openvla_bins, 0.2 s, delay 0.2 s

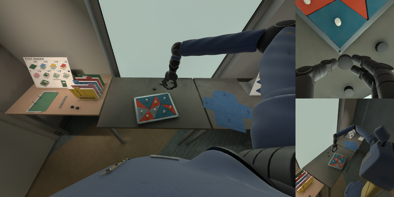R 201 -112 944, 0 60 80, -80 -49 36, 33, tips 0 -29 176, 15 26 178, -15 27 178. Base. Camera 768, 0 -60 -80

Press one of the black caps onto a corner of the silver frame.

128 135 135 129 130 130 31 128 128 128 128 128 128 128 128 128 128 128 128
